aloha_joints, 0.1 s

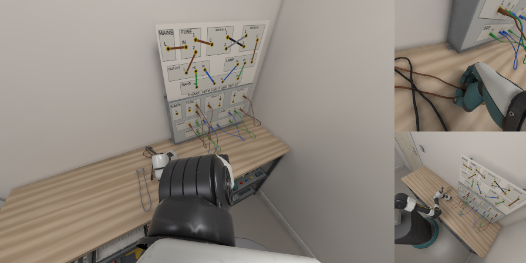R joints -21 39 88 -4 -76 136, 248 -589 2, 27 -15 -95, -45 -89 1, 7, tips 18 31 106, 18 63 108, 6 43 75, -10 40 66, -22 39 59. Torso joints 462. Base. Head -84 43. Camera -2 -89 750, 8 -73 -68, -99 -10 0
[-0.369, 0.673, 1.543, -0.064, -1.324, 2.370, 0.08, 0.018, 0.031, 0.106, 0.018, 0.063, 0.108, 0.006, 0.043, 0.075, -0.010, 0.040, 0.066, -0.022, 0.039, 0.059, 0.462, 0.000, 0.000, 0.000, -1.466, 0.744]

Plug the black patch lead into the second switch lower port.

[-0.358, 0.659, 1.516, -0.074, -1.305, 2.366, 0.00, 0.018, 0.036, 0.106, 0.018, 0.058, 0.108, 0.006, 0.043, 0.075, -0.010, 0.040, 0.066, -0.021, 0.039, 0.059, 0.462, 0.000, 0.000, 0.000, -1.466, 0.744]
